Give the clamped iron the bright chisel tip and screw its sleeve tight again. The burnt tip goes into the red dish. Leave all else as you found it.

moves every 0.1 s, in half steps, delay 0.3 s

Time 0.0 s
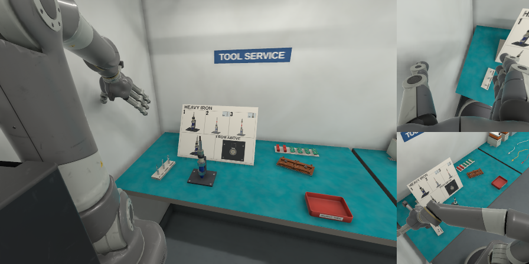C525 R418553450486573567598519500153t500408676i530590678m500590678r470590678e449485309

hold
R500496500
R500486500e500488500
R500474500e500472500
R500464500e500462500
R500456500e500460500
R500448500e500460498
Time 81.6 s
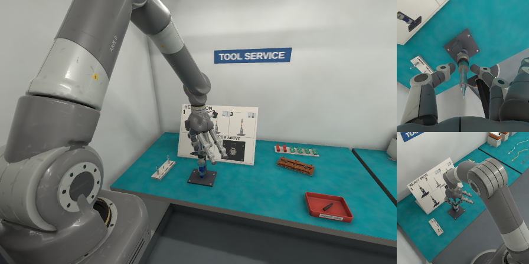C525 R497604432500600500568500427033t500471676i530624657m500527678r470624657e461468369

R500500500500394502500
R500500498500394500500
R498500500500394500500
R498500500500394502500
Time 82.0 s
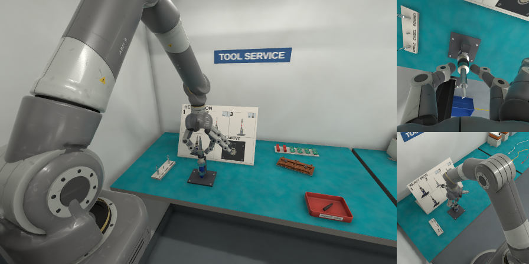C525 R497604432500600500600500501033t500471676i530625657m500527678r470624657e468467365

R502500500500394502500
R502500500500394500500
R500500500500394500500
R498500500500394500500e538508484
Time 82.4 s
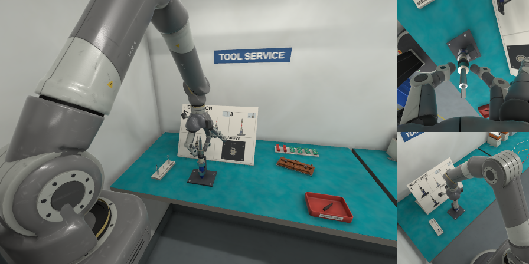C525 R497604432500600500559500581033t500471676i530625657m500527678r470624657e477468362

R500500498500394500500
R502500498500394500500
R500500500500394500500
R500500500500394500500
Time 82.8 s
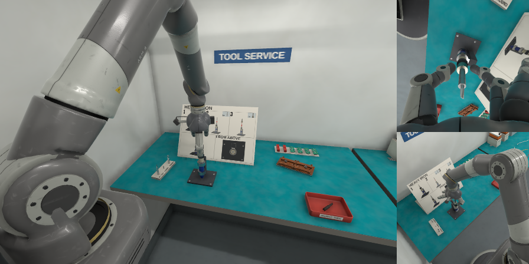C525 R497604432500600500490500600033t500471676i530625657m500527678r470624657e483469359

R500500500500394502500
R500500500498394500500
R500500500500396500500
R498502500500398500500
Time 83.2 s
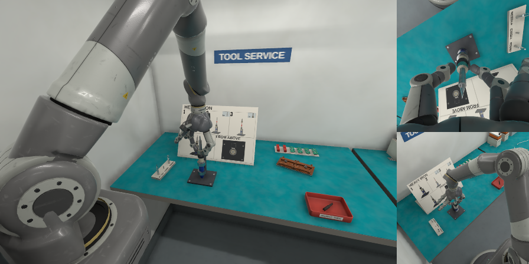C525 R497604432500600500420500560033t500471676i530625657m500527678r470624657e490471356

R500500500500398500500
R500500500500398500500e532518487
R500500500500400500500
R500500500500400500500e538526484
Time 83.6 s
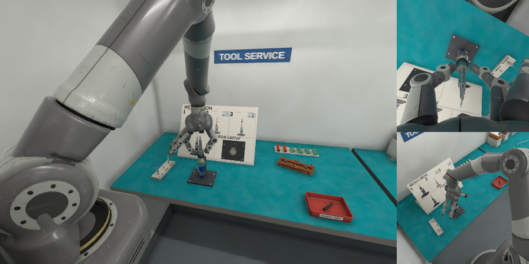C525 R497604432500600500404500474033t500471676i530625657m500527678r470624657e497475353

R500500500500416500500t500505500m500495500e547534482
R502500500500458500500
R500500500500488500500m500495500
Rt500504500m500495500
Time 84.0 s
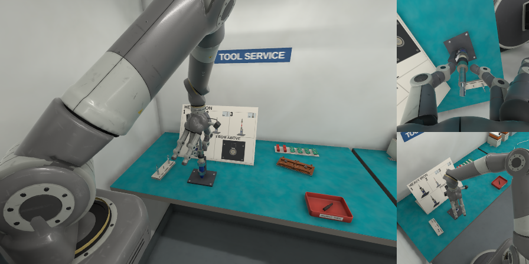C525 R497604432500600500441500420033t500471676i530625657m500527678r470624657e503479351

Rt500504500m500495500
Rt500506498i500498502m500490496r500498502
Rt500514495i500494505m500479491r500493505
R500500500500520500500t500521491i500493506m500469484r500493506
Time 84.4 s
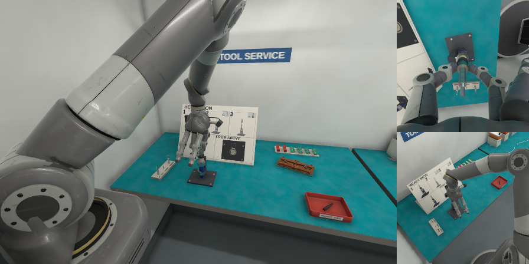C525 R497604432500600500451500413022t500476676i530625657m500521678r470624657e507481349

R500500500500562500500i500493506m500470485r500492506e471480512
R500500500500592500500t500521491i500492506m500469485r500492506
R500498500500602500500i500492506r500492506
R500498500500602500500i500492506m500470486r500492505
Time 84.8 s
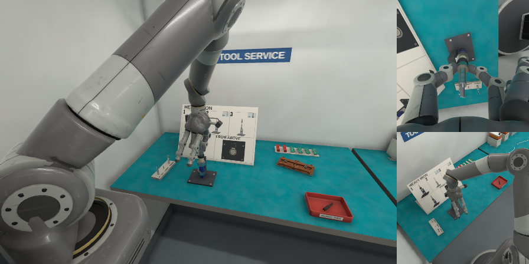C525 R497604432500600500440500420018t500478675i530619662m500519677r470618662e506481349

R500498500500602500500i500492505r500492505
R500498498500602500500r500492505
R500498498500602500500i500497502r500492505
R498498498500602500500i500496502r500492504
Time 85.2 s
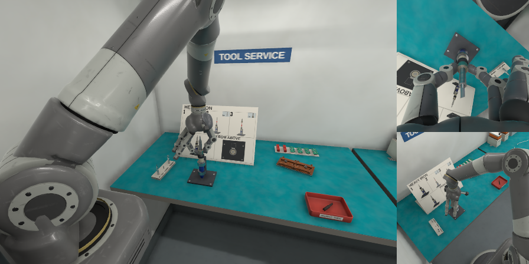C525 R497604432500600500401500486017t500478675i530611668m500519677r470609669e499476352

R498498500500602500500
R498498498500604500500e475490511
R498498500500606500500i500497502r500496501
R498498500500608500500i500496502
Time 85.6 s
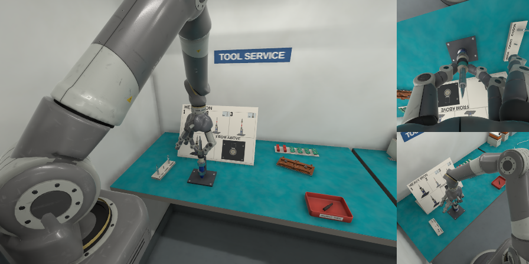C525 R497604432500600500420500561017t500478675i530604672m500519677r470599675e493473355

R498498500500606500500
R496498499500606500500i500499500
R496498499500606500500i500499500
R496498499500606500500i500498501
